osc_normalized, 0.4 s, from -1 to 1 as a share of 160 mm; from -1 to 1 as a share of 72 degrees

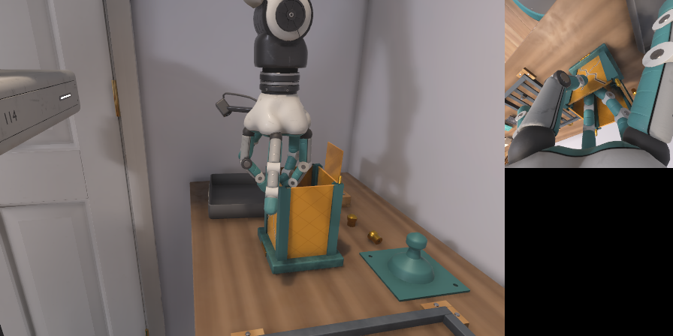R 504 14 138, 0 0 -100, 100 0 0, 16, tips 0 -16 146, 112 -37 129, 9 13 146, -9 13 147, -112 -36 130. Base. Camera 369 -463 342, 19 92 -34, 98 -19 1

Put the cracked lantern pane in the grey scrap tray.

[0.000, 0.000, 0.000, 0.000, 0.000, 0.000, 0.96, 0.000, 0.036, 0.001, 0.000, 0.000, 0.000, -0.021, -0.031, 0.002, 0.024, -0.030, 0.003, 0.000, 0.000, 0.000, 0.000, 0.000, 0.000]
